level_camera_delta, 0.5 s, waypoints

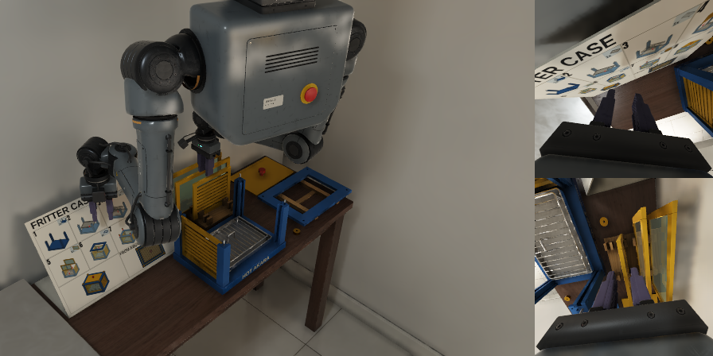R -140 990 1466, 0 100 0, -74 0 67, 26. L -402 946 1138, 0 100 0, 97 0 25, 32. Base. Camera 1195, 4 57 82, 100 -7 0

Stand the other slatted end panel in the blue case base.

R501581502500502500500 L500500500 B500500500
